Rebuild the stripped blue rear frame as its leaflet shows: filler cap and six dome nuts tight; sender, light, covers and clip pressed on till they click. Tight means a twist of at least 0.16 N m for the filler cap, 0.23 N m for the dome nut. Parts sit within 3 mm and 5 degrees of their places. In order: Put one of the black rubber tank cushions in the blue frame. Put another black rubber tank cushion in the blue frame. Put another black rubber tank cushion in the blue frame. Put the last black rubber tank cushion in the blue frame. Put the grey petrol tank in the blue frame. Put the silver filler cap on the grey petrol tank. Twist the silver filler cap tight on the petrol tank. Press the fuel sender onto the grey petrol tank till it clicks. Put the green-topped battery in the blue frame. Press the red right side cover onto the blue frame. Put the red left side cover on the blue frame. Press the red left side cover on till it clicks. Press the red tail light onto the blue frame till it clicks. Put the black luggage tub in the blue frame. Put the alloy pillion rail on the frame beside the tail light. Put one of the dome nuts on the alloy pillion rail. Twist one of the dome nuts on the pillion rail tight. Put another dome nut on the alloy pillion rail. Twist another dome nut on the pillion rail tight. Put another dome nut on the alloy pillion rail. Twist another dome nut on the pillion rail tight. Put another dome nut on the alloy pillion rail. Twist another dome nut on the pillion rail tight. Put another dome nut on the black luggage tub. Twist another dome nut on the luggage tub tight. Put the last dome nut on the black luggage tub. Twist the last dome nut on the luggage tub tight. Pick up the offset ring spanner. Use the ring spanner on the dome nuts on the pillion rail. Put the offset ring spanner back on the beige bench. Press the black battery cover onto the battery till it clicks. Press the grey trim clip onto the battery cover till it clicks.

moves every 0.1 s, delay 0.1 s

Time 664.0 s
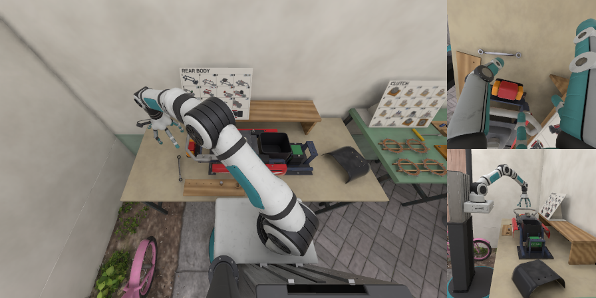C557 R424663383505600506559492580119t500439654i613463629m542557651r458557651l390464632e493567313 E500557

Rt500507500m496494501r504494501
Rm496494501r504494501
R501499499t500490497m509513496r491513496
R501504499t500481493m510513495r491513495
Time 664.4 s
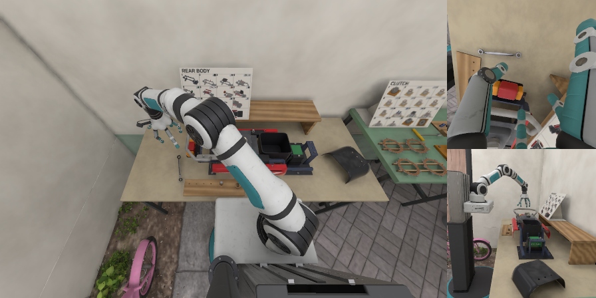C557 R424663383505600506559492580104t500447654i613463629m537551652r463551652l390464632e493567313 E500557

R500509499t500487494m506509495r494508495
R499514499500501501500t500498496m499499497r501498497
R498517499t500507498m496494498r504494498
R498520498499500501500t500510499m495492499r506492499
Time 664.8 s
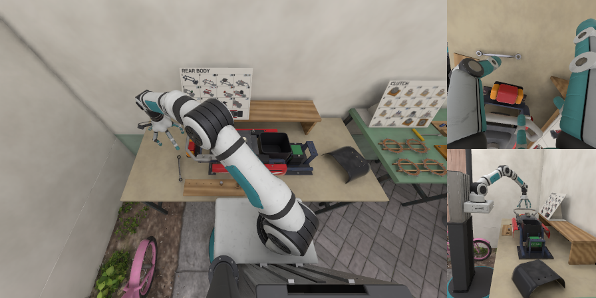C557 R424668383505600505560493580126t500434647i613463629m544560647r457559647l390464632e492569314 E500557

R498521498m494492500r506492500
R498520499t500502500m494492500r506491500
R498520498500501501500t500501500m493491500r507491500
R498520498499501501500t500502500m493491500r507491500
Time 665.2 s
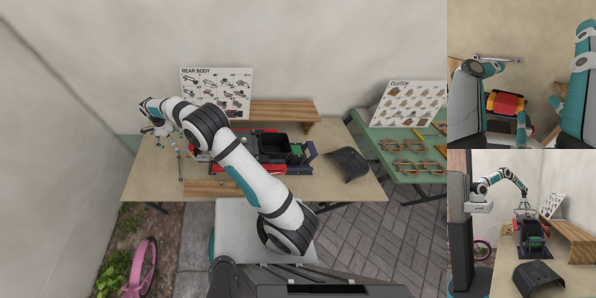C557 R422677383504600505560494580105t500442646i613463629m537550647r464549646l390464632e490574316 E500557

R498521498t500505500m493491500r507491500
R498521499500500501500t500507500m493491500r507491500
R498520499500500501500t500509500m493490497r507491496
R499520498t500510499m493490493r507490492
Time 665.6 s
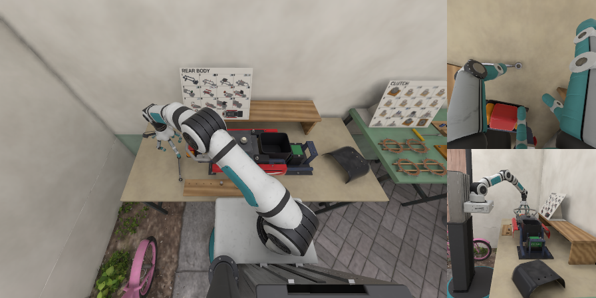C557 R421687382503600503561495579083t500448646i613463629m528539647r472538646l390464631e488579317 E500557

R499520498500500501500t500511496m494491491r506491490
R499521498t500511492m494492489r506492490
R499520499499501501500t500511489m494492492r505492493
R500521499t500510491m497497496r502496497
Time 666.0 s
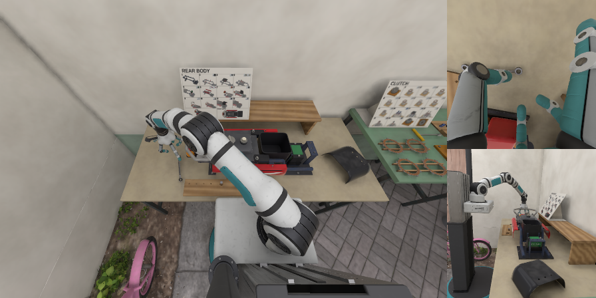C557 R420696382503600503561496579053t500462640i613463629m520527635r481527634l389464631e486584319 E500557

R500521499500500501500t500510494m498497499r502497499
R500521498500500501500t500506499m500499500r501500500
R500520498t500496504i499501501m498497499r502498499l499499499
R501519499500500501500t500492503i501500500m499499500r501499500l498499498
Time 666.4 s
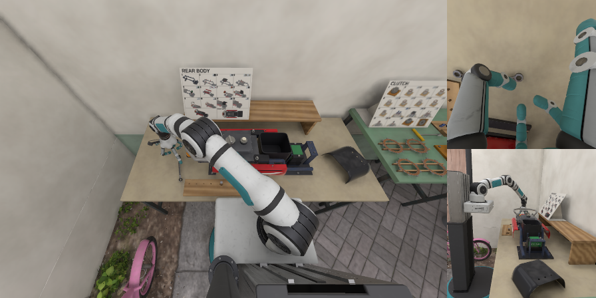C557 R420705382502600502561498579041t500473634i612463629m517524633r483523633l389464631e484591320 E500557

R501518499499500501500t500498498m498498500r501498500
R503516499t500504496
R505514499500501501500t500506497
R506510499
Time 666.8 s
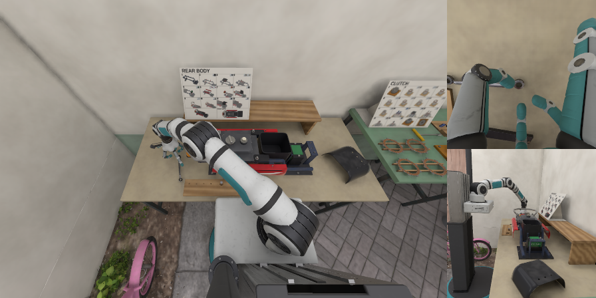C557 R420713381501600501562499579040t500470633i613463629m516522633r484522632l389464631e484596322 E500557

R507508499i499500501m499499499
R508507499t500503498i497501503m498497498r502497498l500500499
R508507499t500501500i499500500m500499500r501500500l498500498
R507505499m501501501l497499497
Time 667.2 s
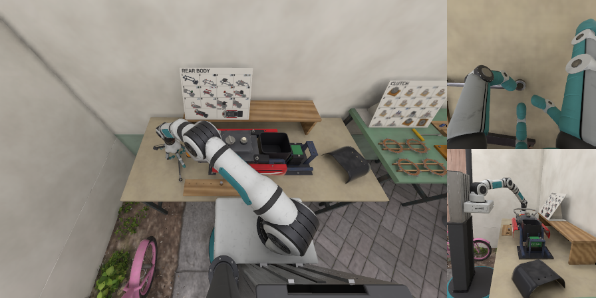C557 R423718382500600501562499578034t500474632i612464630m514520632r485520632l390464632e484597322 E500557

R506503499t500500501m501501501r499501501l498499498
R503501499l496499496
Ri501500500
Ri500500501
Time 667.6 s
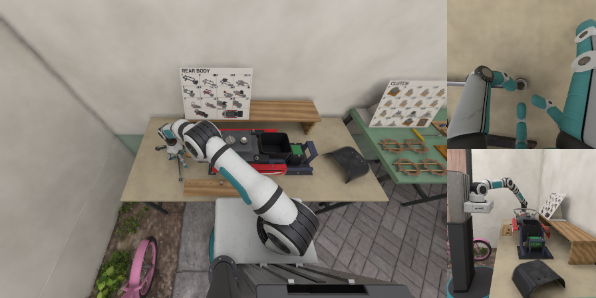C557 R424719382500600501562499578036t500474632i613463629m515521632r485521632l390464631e484597323 E500557

Ri500500501
hold
hold
R501506498499500501500i501500499
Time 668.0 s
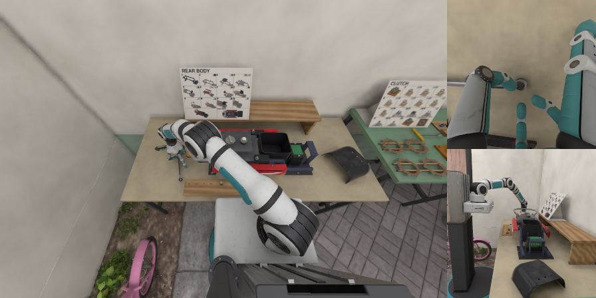C557 R424719381500600501562499578036t500474632i611464631m515521632r485521632l389464631e484597323 E500557

R500512497
R500514498
R499510499
R501508499
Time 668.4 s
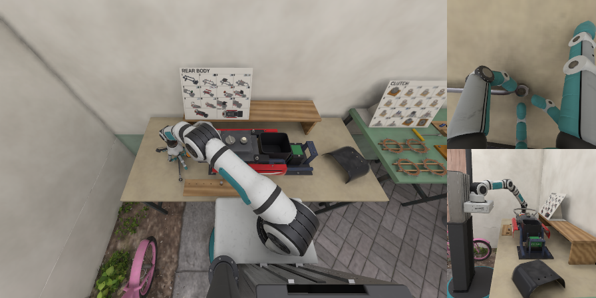C557 R424724381500600500562500578036t500474632i611464631m515521632r485521632l389464631e484601323 E500557

R501506499
hold
hold
hold
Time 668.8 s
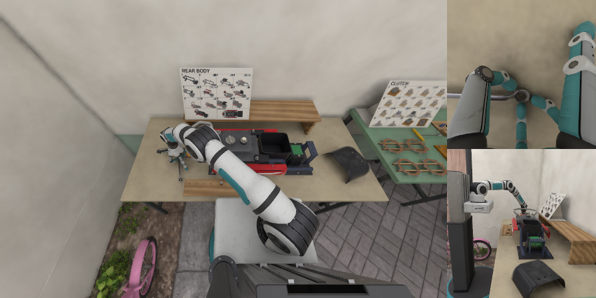C557 R424727381500600500562500578036t500474632i611464631m515521632r485521632l389464631e484603324 E500557

R501499499
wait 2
Rt500502500m499499500r501499500l498499498
Rt500505500m497496500r503496500
hold
Rt500504500m497496500r503496500
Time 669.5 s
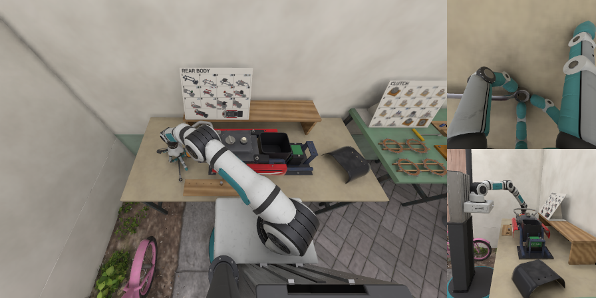C557 R424727381500600500562500578030t500477632i611464631m514519633r486519633l389464631e484603324 E500557

Rt500504500m497496500r503496500l498499498
Rt500504500m497496500r503496500
Rt500499500m500500499r503496500
Rt500501499m499499499r500500499
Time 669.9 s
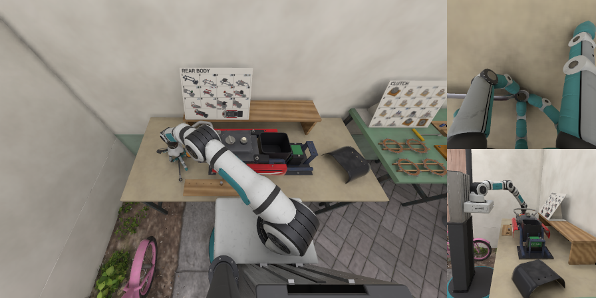C557 R424727381500600500562500578022t500480633i611464631m511516633r489514633l388464630e484603324 E500557

Rt500508494i500500499m495493495r504495495l501500501
Rt500515489i497501502m492488491r507490491l504501503
Ri494502505l507502506
Ri495502504l506502505
Rt500515489i495501504l506502505
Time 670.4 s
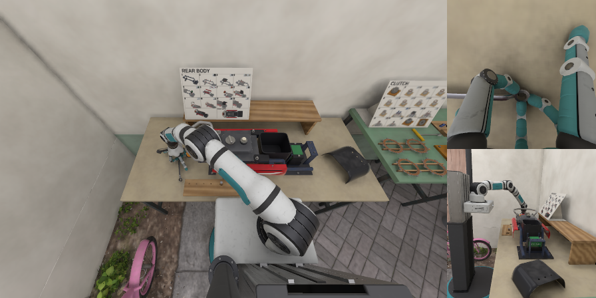C557 R424727381499600500562500578020t500481633i606466635m511515632r490513632l392465633e484603324 E500557

Rt500516488i496501503m492487490r507490492l506502505
Rt500517486i496501503m491486488r508489490l506502505
Rt500519484m489484486r509487488
Rl506502504
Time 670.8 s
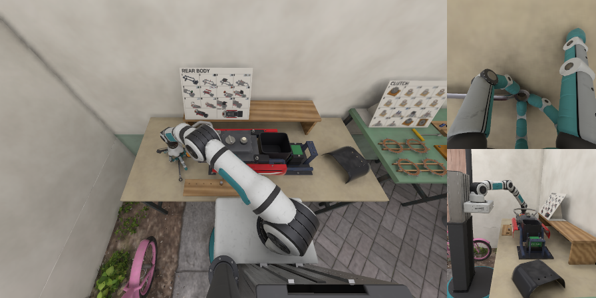C557 R424726381499600500562501578020t500481633i604466637m511516633r490514632l395465636e484603324 E500557

hold
Ri495501503
Rl506502504
hold
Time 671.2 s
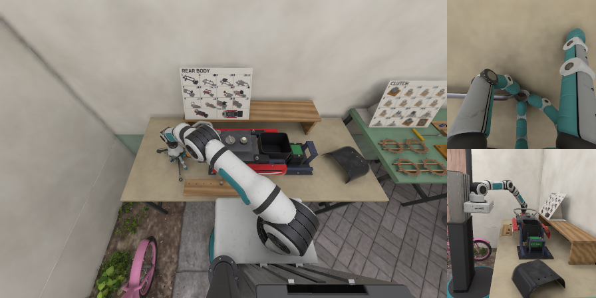C557 R424726381499600500562501578020t500481633i604466637m511516633r490514632l396466636e484603324 E500557

Ri494502504m490484486
hold
R501498499
R501495499
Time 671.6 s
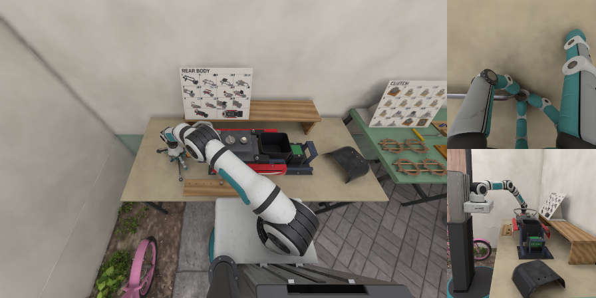C557 R424726381499600500562501578020t500481633i603466637m511515633r491514632l396466637e484603324 E500557

R502492499t500519483i494502504r508487489l506502504
R502489499i493502504l506502504
R501484499l507502504
R500481499i496502502l506502503
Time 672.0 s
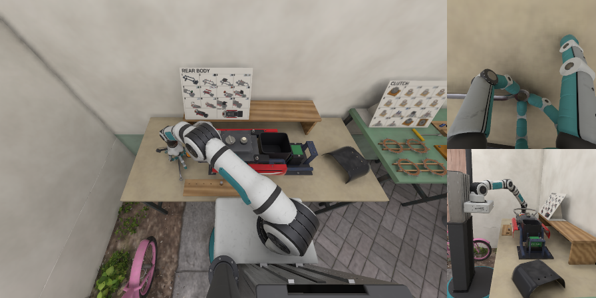C557 R424723381499600500562500578020t500481633i596469642m511515633r491514632l403468641e484600323 E500557

R501480499i496502502
R501481499i496501502l504502502
R501488499
hold
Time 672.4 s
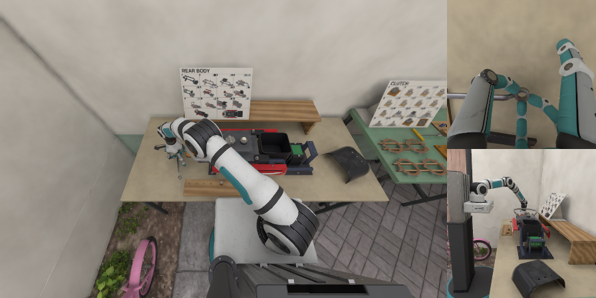C557 R424716381499600500562500578020t500481633i591470644m511515633r491514632l409470644e485595323 E500557

R501499499
hold
Ri508498495m490484486l505501501
Ri512496492l509503503
Ri513496492l511503504
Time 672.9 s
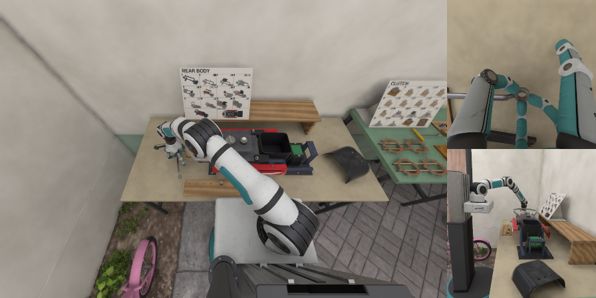C557 R424716381500600500562500578020t500481633i592470644m511515633r491514632l411471645e485594322 E500557

Ri513496491l511504503
Ri511497491l509503502
Rl507502501
Rl506502500
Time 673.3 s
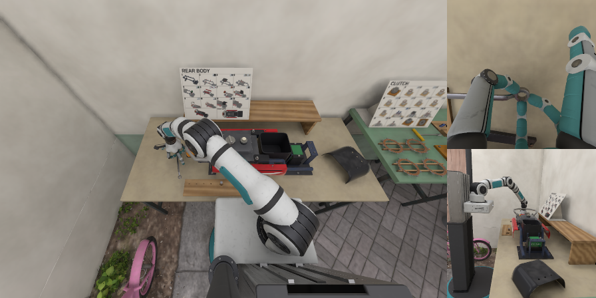C557 R424716381500600500562500578020t500481633i608465633m511515633r491514632l424476649e485594322 E500557

Rl506502500
hold
hold
Rl506502499
hold
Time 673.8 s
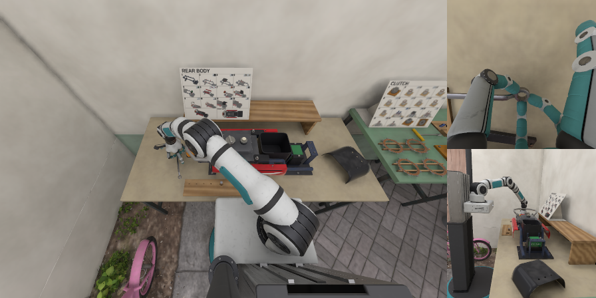C557 R424716381500600500562500578020t500481633i612464629m511515633r491514632l432478649e485594322 E500557

Rl505502499
Rl505502499
Rl506502499
Rl505501499
hold
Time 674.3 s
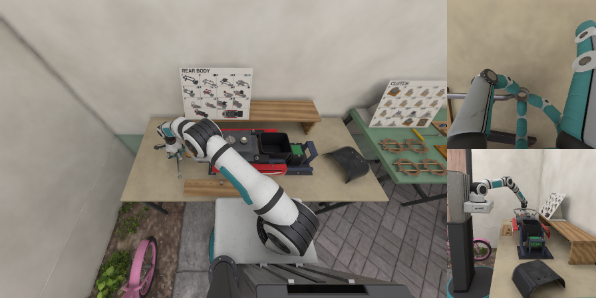C557 R424716381500600500562500578020t500481633i612464629m511515633r491514632l442481647e485594322 E500557

hold
hold
R503483500
R506466501500501500500
R508450503
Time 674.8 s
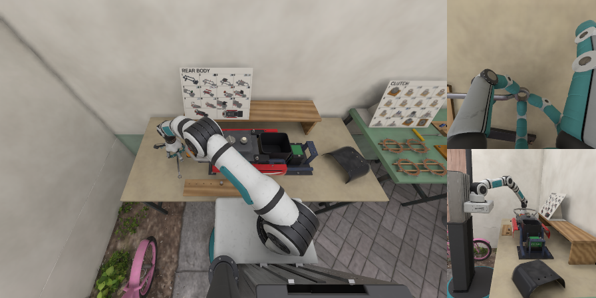C557 R425711381499600500562500578020t500481633i612464629m511515633r491514632l443481647e486593322 E500557

R510443503500502500500
R510437504
R511434504499502499500
R511434505499503499500
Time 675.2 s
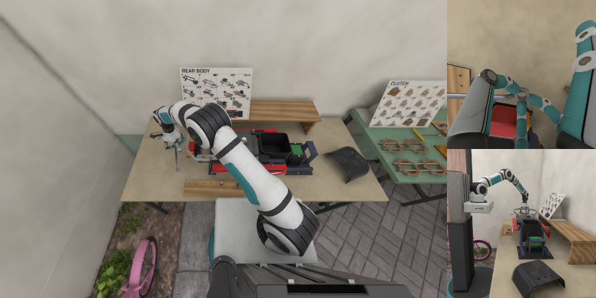C557 R428687383499600501564500577020t500481633i612464629m511515633r491514632l443481647e491577319 E500557

R512435505
R515439506499503500500
R520446509500504500500
R531460515500507500500
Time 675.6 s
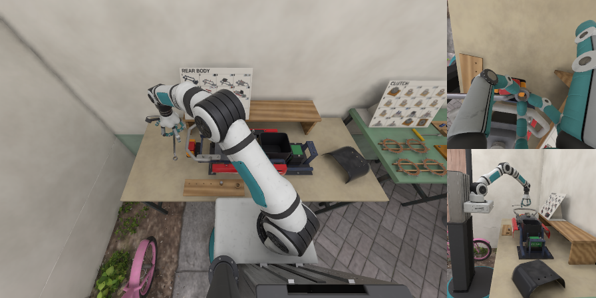C557 R434661386499600500568500574020t500481633i612464629m511515633r491514632l443481647e498564315 E500557

R540474520499509500500
R550488525499511500500
R556496528500512500500
R558501529500512500500
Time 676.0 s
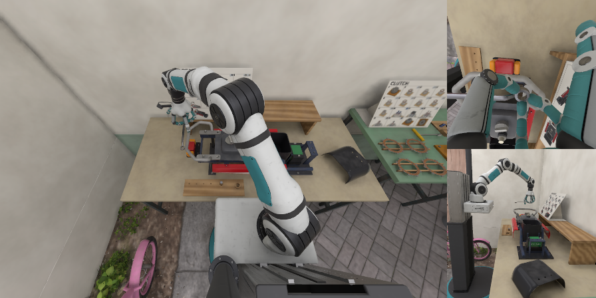C557 R451652395499600500577501564020t500481633i612464629m511515633r491514632l443481647e507557316 E500557

R558503529499513500500
R557507528499513500500
R554508527500512500500
R545507522500509500500
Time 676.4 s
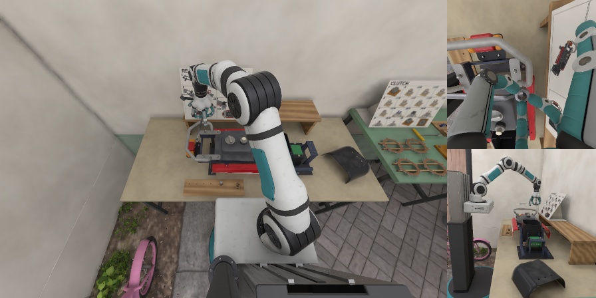C557 R478655409498600500589502546020t500481633i612464629m512515633r491514632l443481647e519556322 E500557

R535505517500507500500
R520502509
hold
hold
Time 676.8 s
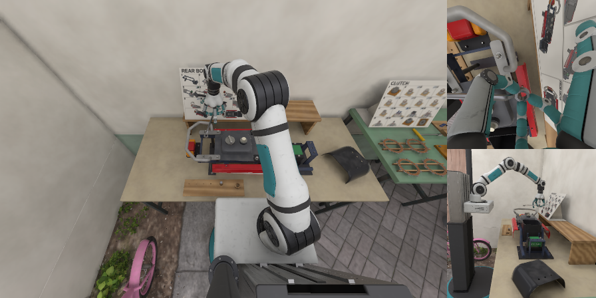C557 R488657414498600500591502541020t500481633i612464629m512515633r491514632l443481647e523558325 E500557

R500499498500501500500
R501499499
R501498499500500500500
R501498499
hold
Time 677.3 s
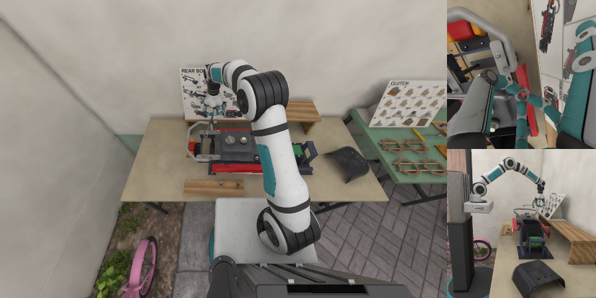C557 R487657414498600500592502540020t500481633i612464629m512515633r491514632l443481647e523558325 E500557

B498496500
B492486500
B485472501
B479461501
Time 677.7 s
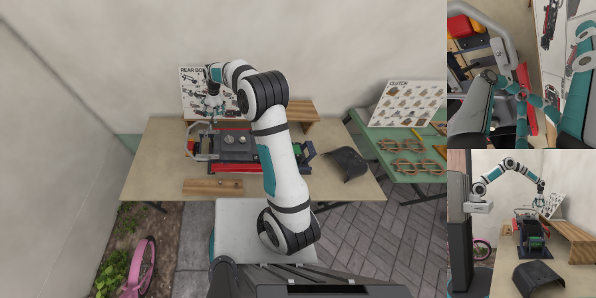C558 R489657413499600499592502540020t500481633i612464629m512515633r491514632l443481647e525557323 E500557

B476455501
B477457501
B482465501
B489479501
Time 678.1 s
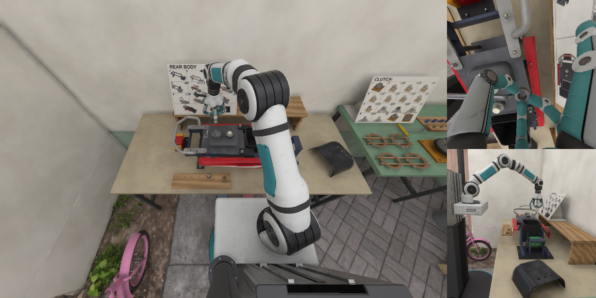C557 R487656414498600500592502540020t500481633i612464629m512515633r491514632l443481647e521558325 E500557

hold
hold
hold
hold
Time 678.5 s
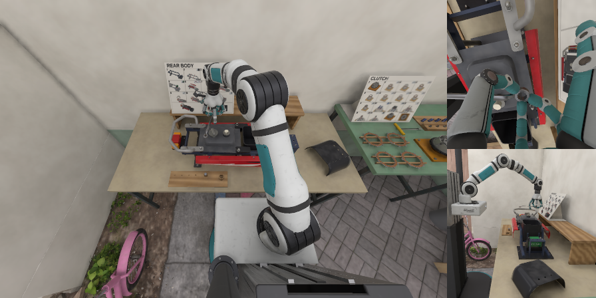C557 R487657414498600500592502540020t500481633i612464629m512515633r491514632l443481647e523558325 E500557

hold
hold
hold
hold
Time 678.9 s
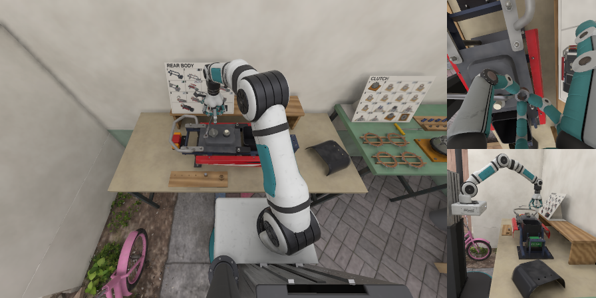C557 R487657414498600500592502540020t500481633i612464629m512515633r491514632l443481647e523558325 E500557

R511489504501502500500
R522478509502505501500
R533468514504507502500
R538464517505509502500
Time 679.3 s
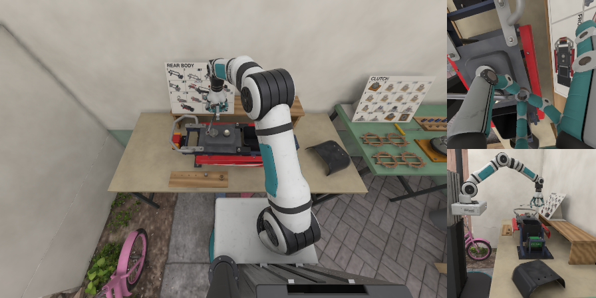C557 R495649418497600503594502535020t500481633i612464629m512515633r491514632l443481647e527555323 E500557

R542462520505510501500
R544463521505510501500
R547470523504510501500
R549479524504510501500
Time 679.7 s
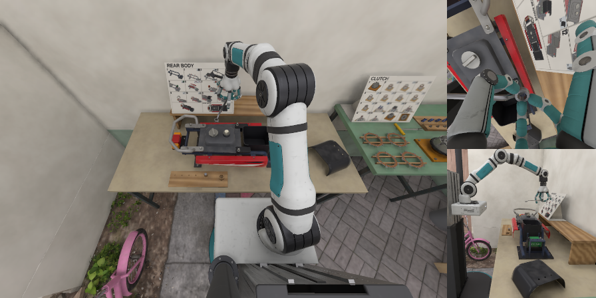C557 R511636426496599510597502522020t500481633i612464629m512515633r491514632l443481647e533552322 E500557

R552489526503511500500
R553496526502511500500
R550507524500510500500
R543518521499509500500
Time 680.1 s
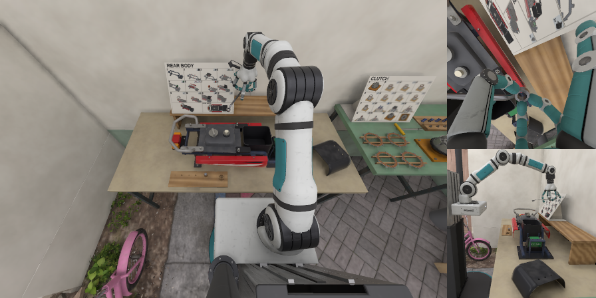C557 R533633437497599514600502507020t500481633i612464629m512515633r491514632l443481647e541555326 E500557

R534533516497507500500
R526544512496505500500
R519552509494504500500
R516555508494504500500
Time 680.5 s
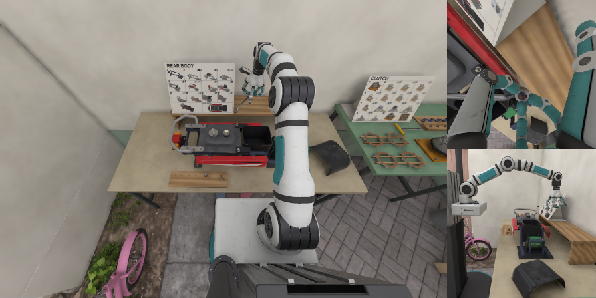C557 R546648444498600509600502497020t500481633i612464629m512515633r491514632l443481647e546567336 E500557

R513551506495504500500
R510543504497503500500
R507531502
R505522500
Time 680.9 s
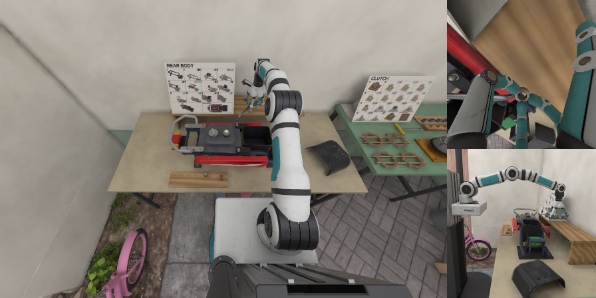C557 R551671446499600502600502492020t500481633i612464629m512515633r491514632l443481647e549585345 E500557

R502513499500500500500
R501508499
R500504499
hold
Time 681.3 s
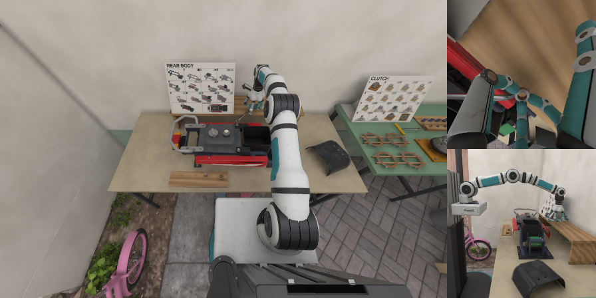C557 R551675447499600502600501492020t500481633i612464629m512515633r491514632l443481647e549588346 E500557

hold
hold
hold
R501505499498501502500
R501511499497501503500
